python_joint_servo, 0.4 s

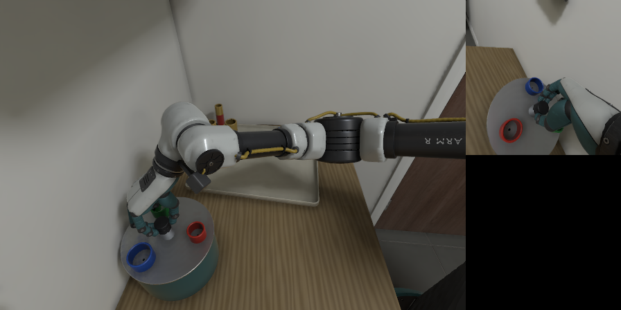R joints 33 64 84 58 -75 4, 513 -606 909, -1 0 -100, 98 -18 -1, 24, tips 15 27 124, 24 66 125, 6 66 126, -9 41 63, -21 39 57. Torso joints 240. Base. Camera 520 -284 1325, -39 -63 -67, -80 59 -9
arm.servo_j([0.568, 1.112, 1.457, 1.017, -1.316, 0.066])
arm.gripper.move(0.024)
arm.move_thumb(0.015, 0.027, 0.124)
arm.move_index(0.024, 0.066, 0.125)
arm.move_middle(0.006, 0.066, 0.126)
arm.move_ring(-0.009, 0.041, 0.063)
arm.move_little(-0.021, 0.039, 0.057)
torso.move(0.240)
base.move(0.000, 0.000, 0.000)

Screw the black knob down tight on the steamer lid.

arm.servo_j([0.626, 0.927, 1.529, 0.473, -1.546, 0.661])
arm.gripper.move(0.010)
arm.move_thumb(0.016, 0.042, 0.120)
arm.move_index(0.023, 0.058, 0.123)
arm.move_middle(0.006, 0.055, 0.122)
arm.move_ring(-0.010, 0.041, 0.059)
arm.move_little(-0.021, 0.039, 0.054)
